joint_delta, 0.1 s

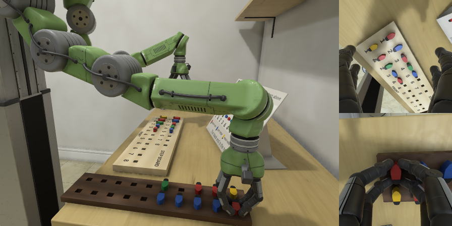R joints 18 38 22 29 145 108 -42, 626 -374 34, 0 0 -100, -98 18 0, 6, tips 19 -10 147, 18 12 147, -18 14 147, -18 -12 147. L joints 15 -4 82 38 116 153 -122, 520 312 189, 0 0 -100, 73 -68 0, 126, tips 18 74 147, 18 -74 147, -18 -74 147, -18 74 147. Torso joints 709. Base. Camera 457 -802 379, 1 96 -27, 100 -1 1

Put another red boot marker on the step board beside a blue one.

R500488523506488524488494t500506496i500489494m500487494r500513494 B500500500
